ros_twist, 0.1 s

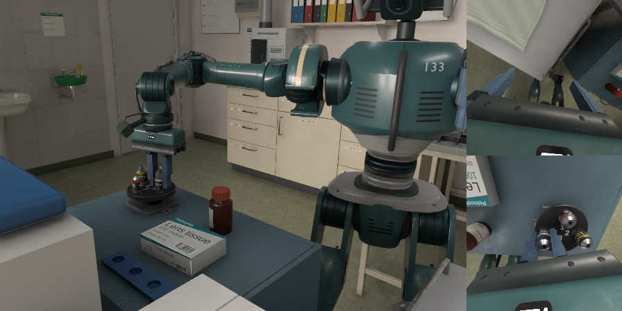R 346 -468 71, 1 0 -100, -7 -100 0, 23. L 484 133 284, 0 0 -100, 0 -100 0, 110. Base. Camera 1029 -10 381, -88 -36 -30, -38 92 0

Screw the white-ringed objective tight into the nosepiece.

right_twist: {linear: {x: 0.001, y: -0.004, z: 0.000}, angular: {x: 0.04, y: -0.03, z: -2.23}}
right_gripper: {position: 0.019}
left_twist: {linear: {x: 0.000, y: 0.000, z: 0.000}, angular: {x: 0.00, y: 0.00, z: 0.00}}
left_gripper: {position: 0.110}
cmd_vel: {linear: {x: 0.000, y: 0.000}, angular: {z: 0.00}}
